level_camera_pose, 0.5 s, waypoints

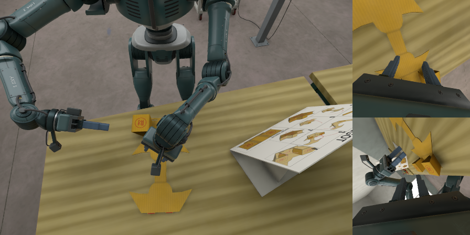R -242 509 234, 92 39 2, -36 82 44, 27. L -80 576 164, -30 95 -1, -85 -27 46, 59. Base. Camera 1469, -1 89 46, 100 2 0
R439627309592539502464582544027 L480644291470595499415473546059 B500500500

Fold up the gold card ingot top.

R441629302596529503479561576027 L482660286500600503400500498059
